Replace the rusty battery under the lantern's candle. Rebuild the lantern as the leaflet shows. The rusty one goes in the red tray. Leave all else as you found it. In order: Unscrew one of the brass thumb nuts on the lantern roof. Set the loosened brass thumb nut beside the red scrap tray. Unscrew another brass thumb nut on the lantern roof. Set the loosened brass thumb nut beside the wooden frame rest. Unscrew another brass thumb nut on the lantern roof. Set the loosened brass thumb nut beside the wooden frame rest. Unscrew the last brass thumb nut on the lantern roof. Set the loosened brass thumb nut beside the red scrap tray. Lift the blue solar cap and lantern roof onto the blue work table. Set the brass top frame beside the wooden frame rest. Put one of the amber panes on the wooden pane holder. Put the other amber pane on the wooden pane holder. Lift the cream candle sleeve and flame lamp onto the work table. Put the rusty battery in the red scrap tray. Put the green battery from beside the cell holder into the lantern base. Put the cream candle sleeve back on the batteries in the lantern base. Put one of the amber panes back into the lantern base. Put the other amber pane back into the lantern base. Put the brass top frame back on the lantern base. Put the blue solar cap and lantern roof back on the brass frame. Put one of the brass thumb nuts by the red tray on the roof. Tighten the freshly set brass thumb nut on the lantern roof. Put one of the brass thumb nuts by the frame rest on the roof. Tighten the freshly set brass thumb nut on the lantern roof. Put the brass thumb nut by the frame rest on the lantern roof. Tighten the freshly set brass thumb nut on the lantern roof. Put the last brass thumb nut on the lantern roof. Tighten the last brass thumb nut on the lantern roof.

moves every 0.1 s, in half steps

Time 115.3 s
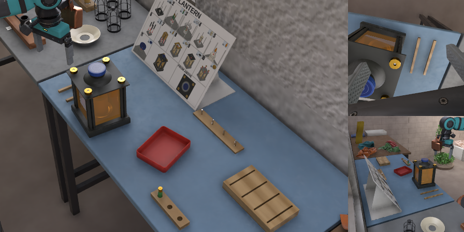C545 R416758571500600500414500551110

R497498499
E506504
E517512
E524518
E521515
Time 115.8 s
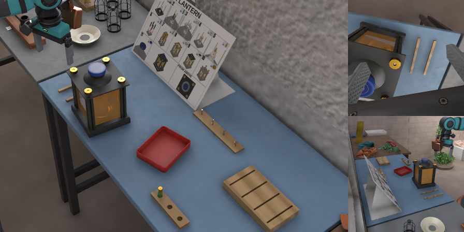C545 R416759571500600500414500551110

hold
hold
hold
hold
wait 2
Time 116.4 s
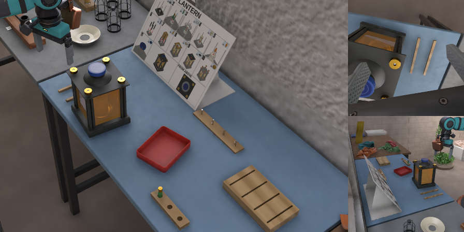C545 R416758571500600500414500551110

R506492494500516500460
R518486487500534500460
R534476479500562500460
R548470471500584500460
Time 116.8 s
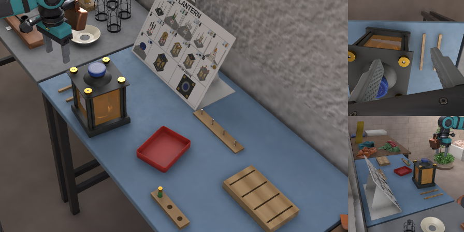C545 R420756569500600500427500568058

R562464465500604500468
R569460458500620500500
R574456456498628499500
R575454455498632499500
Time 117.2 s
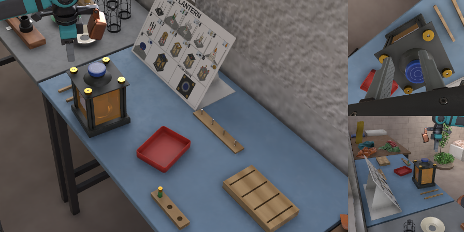C545 R432750562499600500486499599036

R577454454498632500500
R578454453500634500500
R578454454500634500500
R579454455499634498500
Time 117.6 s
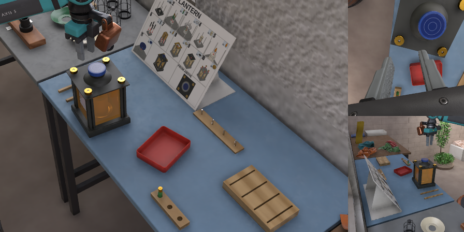C545 R445743555500600501559499581036

R578454456497634499500
R579454453497634500500
R579454455499632502500
R578454453500630500500
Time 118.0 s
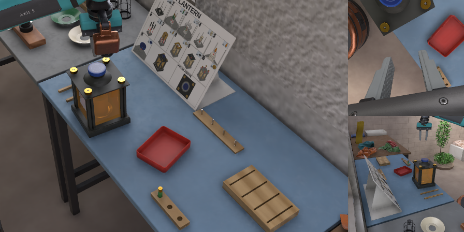C545 R459735548500600500599500516036

R571458459500620500500
R563462462500608500500
R549470471500584500500
R535478476500564500500
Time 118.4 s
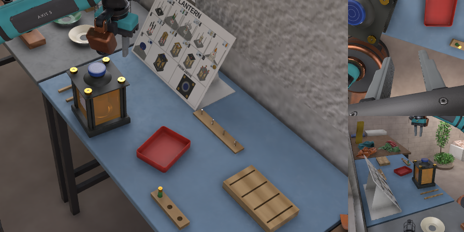C545 R470730542500600500591500458036

R518486486500536500500
R506492495500518500500
hold
R497496499
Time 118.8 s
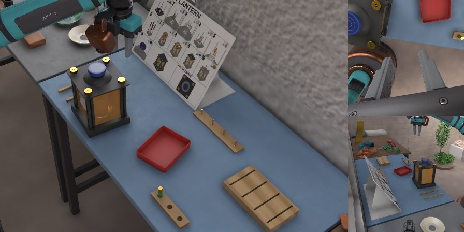C545 R471729540500600500585500448036

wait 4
R494494499
hold
R493494500
R494496499
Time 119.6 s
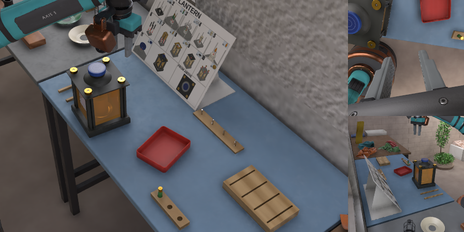C545 R471728540500600500585500448036

hold
hold
B500498500
B500491500
B500480500
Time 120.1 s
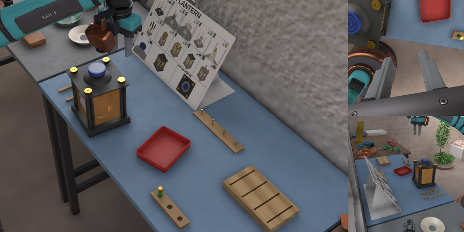C545 R472728540500600500585500448036

B500467500
B500456500
B500447501
B500440501
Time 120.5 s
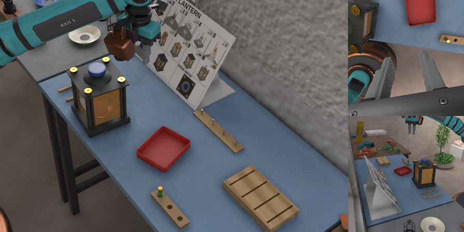C545 R487728531500600500585500448036

B500434500
B500431500
B500431500
B500433500
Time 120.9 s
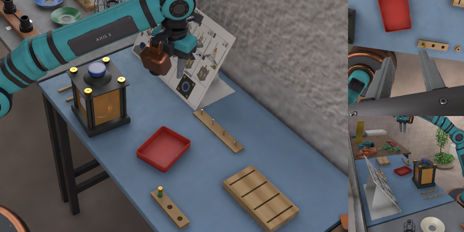C545 R510728518500600500585500448036

B500438500
B500445500
B500453500
B500464500
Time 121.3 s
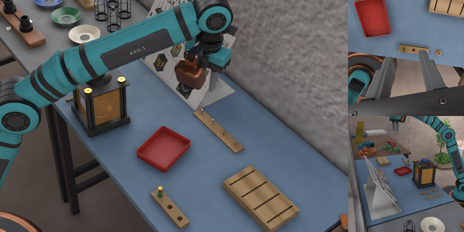C545 R530728506500600500585500448036

B500476500
B500488500
hold
hold
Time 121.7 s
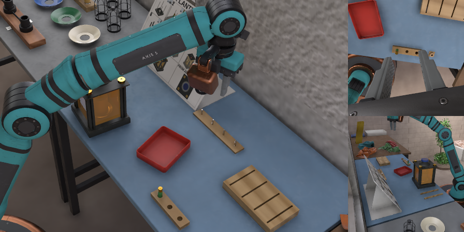C545 R536728503500600500585500448036

hold
hold
hold
hold
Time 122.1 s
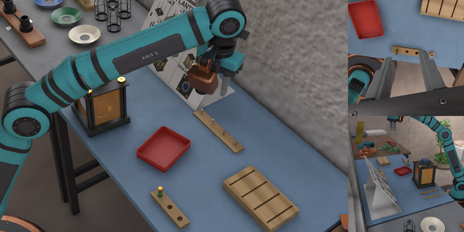C545 R536728503500600500585500448036

R483504510
R468514524500502500500
R443526549500504500500
R422536569500506500500
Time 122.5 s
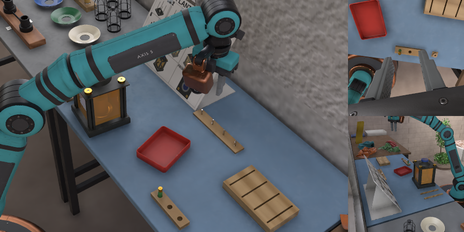C545 R532730506500600500585500447036

R405548585500508500500
R392554595500508500500
R388558599502508499500
R385560601502506499500
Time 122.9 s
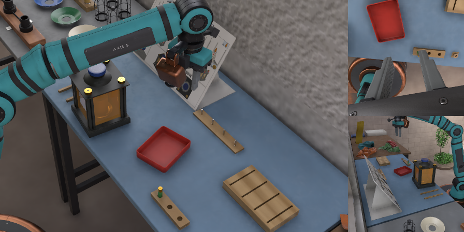C545 R516739521500600500582500443036

R385560601502506499500
R383560602500504500500
R386560601500504500500
R385560603
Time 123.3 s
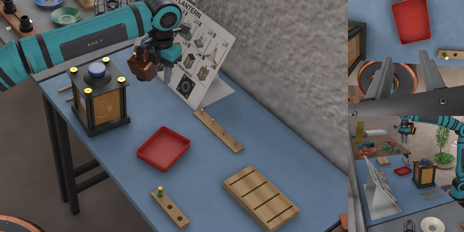C545 R497750538501600500581499441036

R387560603501502502500
R386558602
R393554594
R405548586
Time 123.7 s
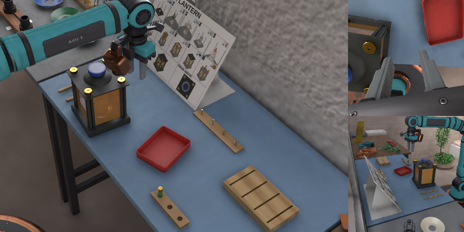C545 R479760555500600500580499440036

R423538568
R443526550
R466514528
hold
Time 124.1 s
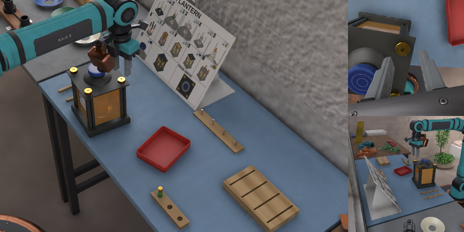C545 R468766565500600500580500440036

R494500505
hold
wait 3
R499498498
R500498497
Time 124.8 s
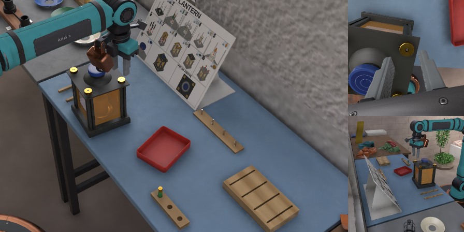C545 R468766565500600500580500440036

hold
hold
hold
hold
R497510500
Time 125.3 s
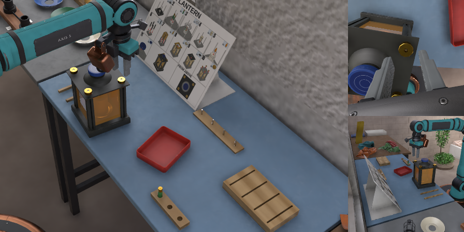C545 R468767565500600500580500440036

R497522500
R497538500
R497546500
R497546500
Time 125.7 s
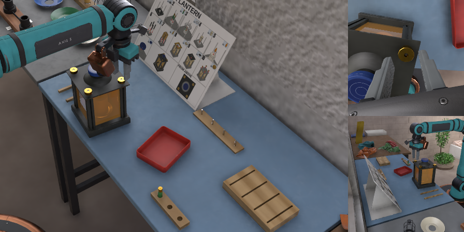C545 R468772565500600500580500440036

R497538500
hold
R499508498
hold
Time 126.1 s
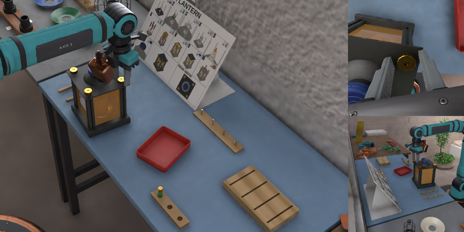C545 R468777565500600500580500440036

R499500498500502500500
hold
R497498500
hold
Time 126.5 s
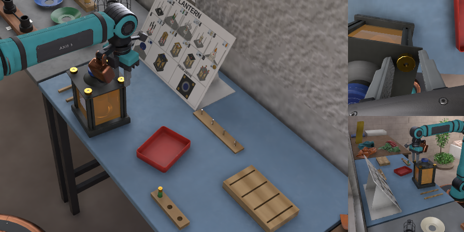C545 R468777565500600500580500439036

R496496498502500499464
hold
hold
hold
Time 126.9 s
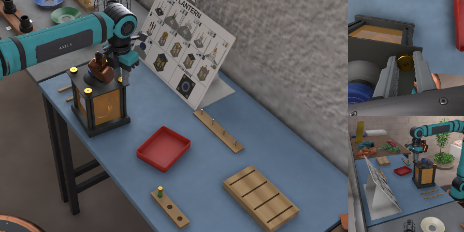C545 R468777565500600501580500439022

R497498500500474500500
R497498500500432500500
R497498500499390498500
R497498499499368498500
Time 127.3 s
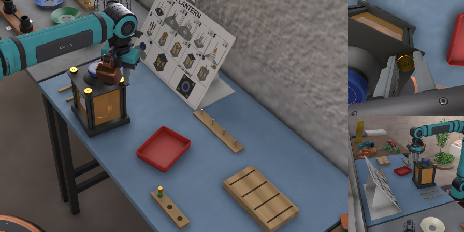C545 R468777565500600501597500475022

R497498499499360498500
R498498498500358498500
R498498498500358498500
R498498499501358498500
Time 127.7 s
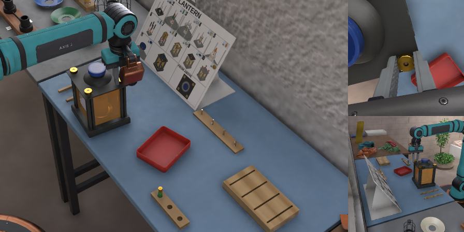C545 R468777565499600500585500553022

R498498499501358498500
R498498499501358498500
R499498498502358499500
R497498499502358499500
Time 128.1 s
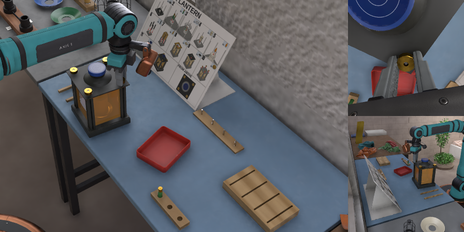C545 R468777565499600500519500598022

R498498499501358498500
R498498500502358498500
R498498500502358498500
R498498499502358501500
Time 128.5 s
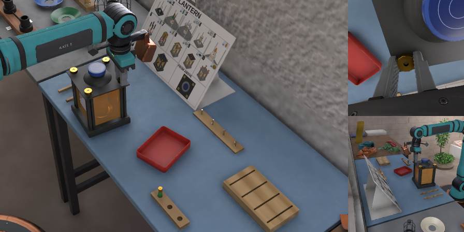C545 R468777565500600500441500581022

R498498499500358500500
R497498500500358500500
R497498500500358500500
R498498501500358500500
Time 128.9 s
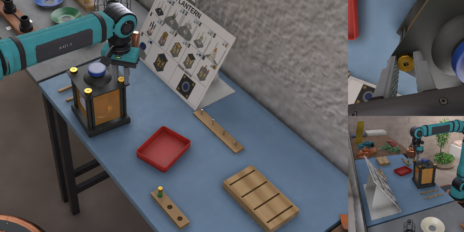C545 R468777565500600500401500512022

R498498500500358500500
R498498500500358500500
R498498500500358500500
R498498499500358500500
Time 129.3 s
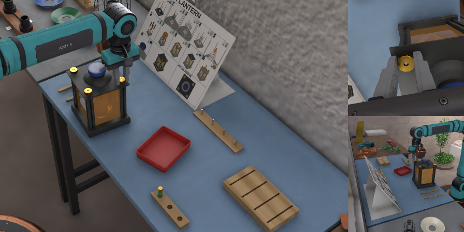C545 R468777565500600500423500436022

R497498501500358500500
R497498500500358500500
R497498499500382500500
R497498499500426500500
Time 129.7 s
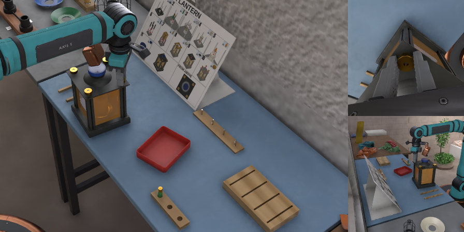C545 R468777565500600500488500401022

hold
hold
hold
hold
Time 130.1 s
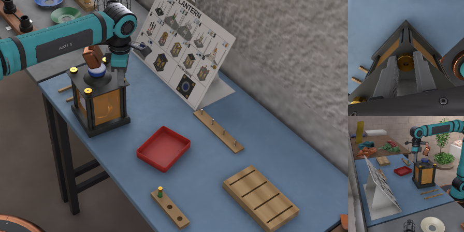C545 R468777565500600500496500400022

R496498500500500500512
hold
hold
hold
R498496498500508500500
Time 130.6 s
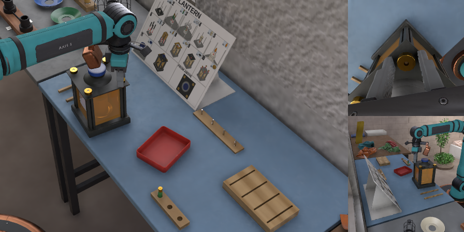C545 R468777565500600500496500400034

R498496498500544500500
R498498498500588500500
R498498498500622500500
R498498500500638500500
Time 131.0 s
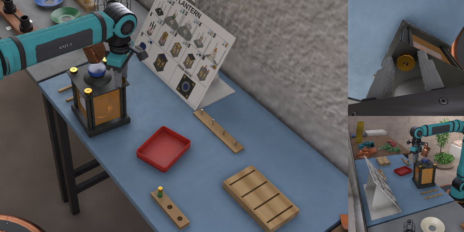C545 R468777565500600500459500409034

R497498499502642499500
R499498498502642499500
R499498499500642500500
R498496499500642500500
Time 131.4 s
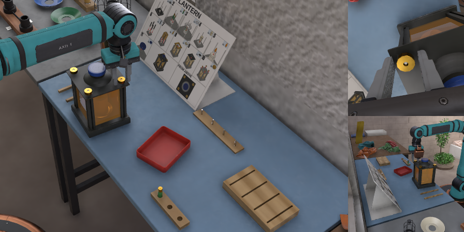C545 R468777565500600500405500468034

R498498499500642500500
R496496500500640500500
R498498498502640500500
R498498499500640500500
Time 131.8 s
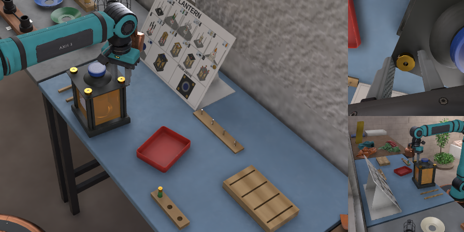C545 R468777565500600500412500547034

R497498499500642500500
R497496500500642500500
R497496500500642500500
R498498499498642499500
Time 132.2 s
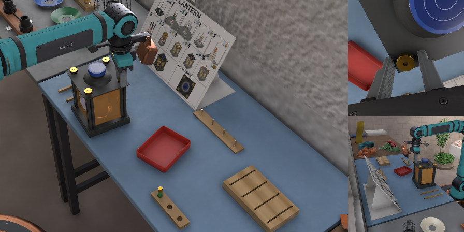C545 R468777565500600501474499596034

R498498499498642499500
R498498500500640500500
R498498498500640500500
R497498499500640500500
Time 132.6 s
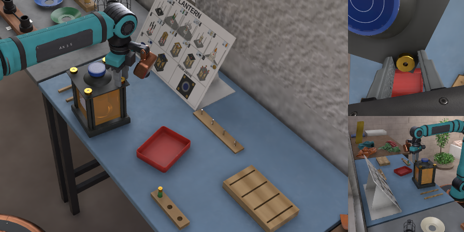C545 R468777565500600501552500585034

R497498499500642500500
R497498500500642500500
R498496499500636500500
R498496499500600500500
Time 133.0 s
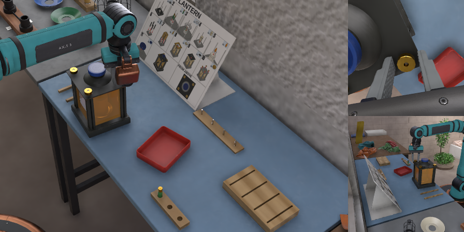C545 R468777565500600501598500521034

R498496500500556500500
R498498498
R498498498
hold
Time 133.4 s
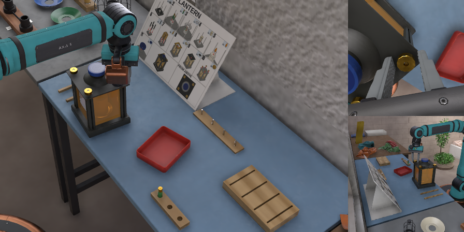C545 R468777565500600500600500496034

hold
R498498500500500500466
hold
hold
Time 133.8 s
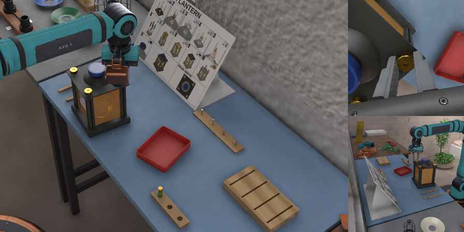C545 R468777565500600500600500496022

hold
R498498498500480500500
R498498498500438500500
R498498498500396500500
R498498500500370500500
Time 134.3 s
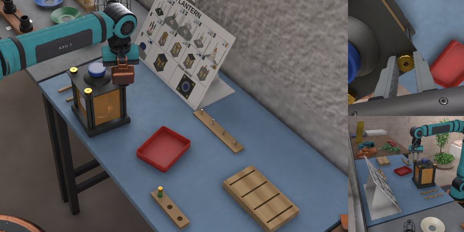C545 R468777565500600500597500524022

R498498500500360500500
R498498499500358500500
R498498499500358500500
R499498499499358499500
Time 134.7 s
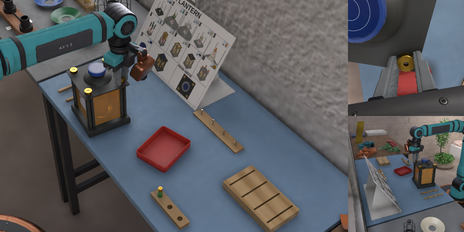C545 R468777565500600500550500587022

R497498499499358498500
R497498499499358498500
R498498500500360500500
R498498500500360500500
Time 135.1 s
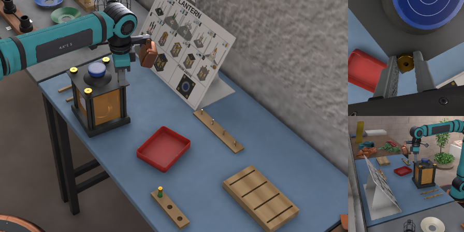C545 R468777565500600500471500596022

R498498499500358500500
R498498499501358498500
R498498499501358498500
R497498500502358499500
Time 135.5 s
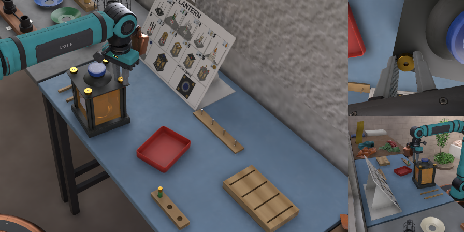C545 R468777565500600500411500545022

R498498501500358500500
R498498501500358500500
R498498500500360500500
R498498500500360500500
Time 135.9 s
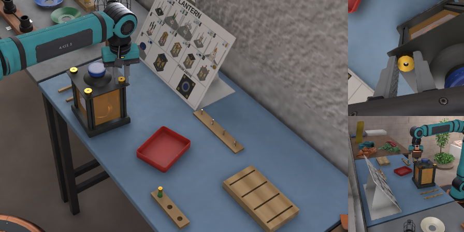C545 R468777565500600500406500465022

R498498499500358500500
R497498501500358500500
R497498500500358500500
R497498499500376500500
